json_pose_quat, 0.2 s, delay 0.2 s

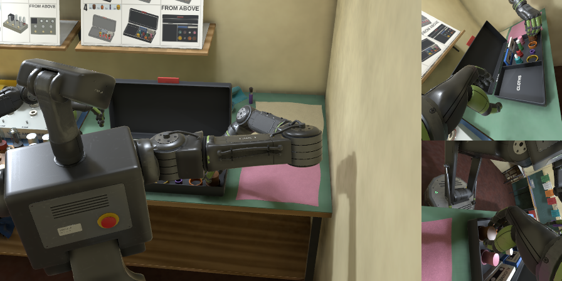R 236 -380 874, 30 14 -94, -42 91 0, 31, tips 15 22 124, 21 69 125, 3 69 125, -12 63 122, -28 66 109. L 449 -45 991, 2 -17 -98, -19 97 -17, 55, tips 15 -12 124, 21 -82 125, 4 -82 126, -13 -82 122, -28 -85 109. Base. Camera -879 -81 1953, 75 -20 -63, -29 -96 -4
{"right": {"position": [0.236, -0.380, 0.874], "rotation": [0.164, -0.214, 0.962, 0.037], "gripper": 0.031, "thumb": [0.015, 0.022, 0.124], "index": [0.021, 0.069, 0.125], "middle": [0.003, 0.069, 0.125], "ring": [-0.012, 0.063, 0.122], "little": [-0.028, 0.066, 0.109]}, "left": {"position": [0.449, -0.045, 0.991], "rotation": [0.002, -0.094, 0.992, -0.088], "gripper": 0.055, "thumb": [0.015, -0.012, 0.124], "index": [0.021, -0.082, 0.125], "middle": [0.004, -0.082, 0.126], "ring": [-0.013, -0.082, 0.122], "little": [-0.028, -0.085, 0.109]}, "base": [0.000, 0.000, 0.000]}

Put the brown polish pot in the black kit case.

{"right": {"position": [0.236, -0.380, 0.871], "rotation": [0.165, -0.214, 0.962, 0.037], "gripper": 0.016, "thumb": [0.015, 0.038, 0.121], "index": [0.020, 0.063, 0.124], "middle": [0.004, 0.062, 0.123], "little": [-0.028, 0.065, 0.109]}, "left": {"index": [0.021, -0.081, 0.125], "middle": [0.004, -0.081, 0.126], "little": [-0.027, -0.085, 0.109]}}
